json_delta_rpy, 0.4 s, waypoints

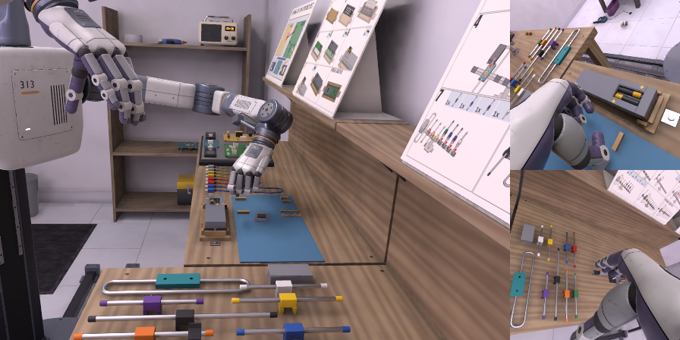R 542 -265 1114, 0 0 -100, 100 0 0, 96, tips 15 -12 123, 21 106 124, 4 106 125, -13 107 122, -28 104 102. L 565 189 842, -9 3 -100, 13 99 2, 17, tips 17 -25 106, 17 -69 108, 6 -43 74, -10 -40 66, -22 -39 59. Base. Camera 960 -731 1210, -35 89 -28, 92 38 5

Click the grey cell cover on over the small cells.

{"right": {"position": {"x": 0.0, "y": 0.0, "z": 0.2}}, "left": {"position": {"x": 51.9, "y": 20.4, "z": -20.2}, "rotation": {"roll": -0.6, "pitch": 2.9, "yaw": 28.9}, "thumb": {"thumb_x": -0.1, "thumb_y": 0.2, "thumb_z": 0.0}, "index": {"index_x": -0.1, "index_y": 0.0, "index_z": -0.1}, "middle": {"middle_x": 0.0, "middle_y": 0.0, "middle_z": 0.1}, "ring": {"ring_x": 0.0, "ring_y": 0.0, "ring_z": 0.2}, "little": {"little_x": 0.5, "little_y": 0.1, "little_z": -0.6}}}
